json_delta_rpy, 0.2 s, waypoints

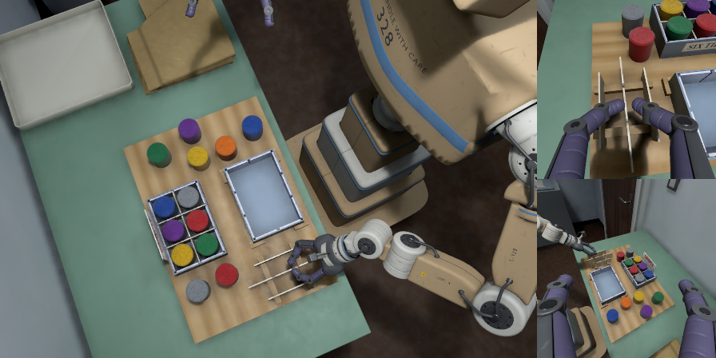R 346 -216 495, 48 70 -53, 84 -55 4, 126, tips 0 -74 146, 0 74 147. L 426 240 114, 69 -11 -72, -15 -99 1, 8, tips 0 15 145, 0 -9 145. Base. Camera 510 270 1315, -10 -20 -97, -89 45 0

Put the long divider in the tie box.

{"right": {"position": {"x": 0.3, "y": -0.3, "z": -0.1}, "index": {"index_x": 0.0, "index_y": -0.1, "index_z": 0.0}}, "left": {"position": {"x": 7.0, "y": 0.5, "z": -11.3}, "rotation": {"roll": 1.0, "pitch": 0.7, "yaw": 4.5}, "grip": 0.12, "thumb": {"thumb_x": 0.0, "thumb_y": 0.9, "thumb_z": 1.5}, "index": {"index_x": 0.0, "index_y": -6.0, "index_z": 1.8}}, "base": {"forward": 0.0, "left": -0.2, "turn_left": 0.0}}
